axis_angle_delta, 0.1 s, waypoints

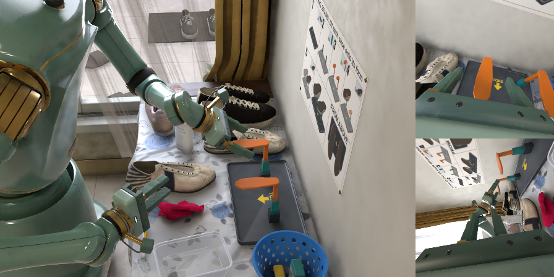R 423 -154 215, 59 80 4, 8 -1 -100, 28. L 605 91 156, 80 15 -58, 18 -98 -1, 94. Base. Camera 587 -969 1028, -6 77 -63, 100 8 0

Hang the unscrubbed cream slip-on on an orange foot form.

right position: 0.0 0.0 0.1; rotation: -0.81 0.20 0.55 0.4
left position: -2.1 1.8 4.0; rotation: 0.15 -0.95 0.27 0.3
base: 0.0 0.0 -0.1
